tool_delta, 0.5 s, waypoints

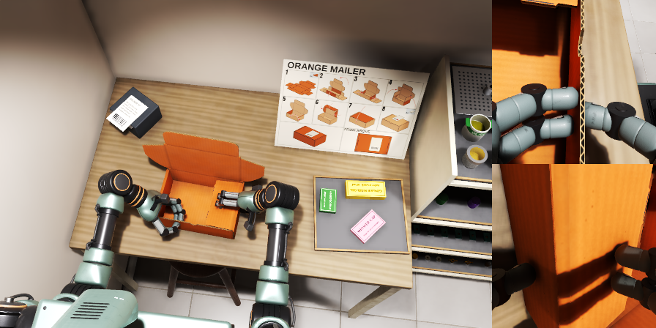R -49 1333 482, -58 80 17, -80 -60 10, 57, tips 0 -37 135, 12 38 136, -12 36 136. L -198 1342 435, 66 71 -24, -21 -13 -97, 0, tips 0 10 128, 12 -5 130, -12 -6 130. Base. Camera 1398, 0 91 42, 100 0 0

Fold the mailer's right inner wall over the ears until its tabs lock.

R483484529518488493499t500500500i500498500m500500500 L498500504499500499500t500483488i500511495m500515489 B500500500
